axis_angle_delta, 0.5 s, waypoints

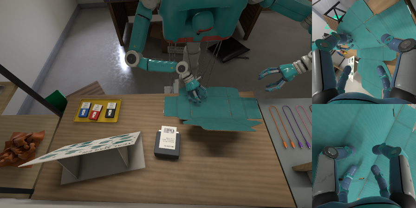R 435 -8 29, 60 48 -64, 80 -26 55, 44, tips 0 -28 123, 29 0 123, 0 29 123, -29 0 123. L 431 297 158, -3 -68 -73, 1 73 -69, 81, tips 0 47 123, 47 0 123, 0 -47 123, -47 0 123. Base. Camera 935 -213 810, -52 -6 -85, 0 100 -7

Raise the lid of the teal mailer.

right position: 0.1 0.0 0.0; gripper: 4.9; thumb: 0.0 -0.5 0.2; index: 0.0 0.0 -0.1; middle: 0.0 0.0 -0.1; ring: -1.7 0.0 0.3
left position: 0.1 0.0 -0.1; rotation: 0.22 0.95 -0.21 0.1; gripper: 8.1; thumb: 0.0 0.1 0.0; index: 0.0 0.0 0.0; middle: 0.0 0.0 0.0; ring: 0.1 0.0 0.0
